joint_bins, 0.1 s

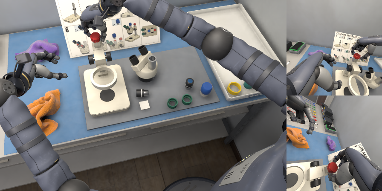R joints 85 -1 -53 43 52 -74 8, 733 17 1043, 0 0 -100, 89 46 0, 22, tips 14 21 124, 15 72 125, 7 45 69, -10 42 62, -22 41 55. L joints 57 24 -12 70 69 -81 22, 687 184 1047, -9 -74 -67, -99 13 0, 56, tips 15 -12 124, 24 -82 125, 7 -82 125, -10 -40 66, -21 -39 59. Torso joints 653. Base. Camera 158 287 1671, 39 -34 -86, -63 -78 2

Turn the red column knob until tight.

128 128 128 128 128 128 128 56 122 130 128 134 126 128 128 128 128 128 128 128 128 128 128 128 128 128 128 128 128 128 149 128 128 128 128 128 128 128 128 128 128 128 128 128 128 128 128 128 128 128
